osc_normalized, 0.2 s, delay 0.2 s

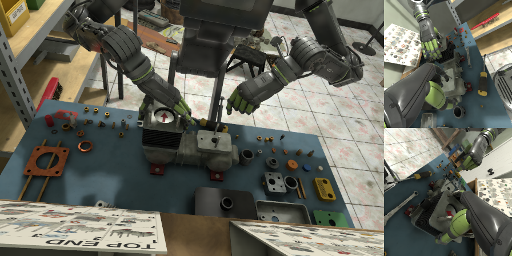R 427 -150 161, 19 2 -98, -2 100 2, 96, tips 15 -11 122, 20 113 119, 4 109 124, -13 109 121, -39 124 84. L 370 74 182, -1 0 -100, -31 95 0, 39, tips 15 -10 124, 15 -84 125, 7 -43 74, -10 -40 66, -21 -39 60. Base. Camera 892 -154 662, -66 13 -74, -1 98 18

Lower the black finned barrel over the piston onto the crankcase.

[-0.003, -0.001, 0.146, 0.000, 0.000, 0.000, -1.00, -0.006, 0.017, 0.007, 0.005, -0.026, 0.024, 0.000, -0.023, 0.013, 0.000, -0.007, 0.012, 0.016, -0.006, 0.007, -0.002, 0.000, 0.001, 0.000, 0.000, 0.000, 0.18, 0.000, 0.000, 0.000, 0.000, 0.000, 0.000, 0.000, 0.000, 0.000, 0.000, 0.000, 0.000, 0.000, 0.000, 0.000, 0.000, 0.000, 0.000]
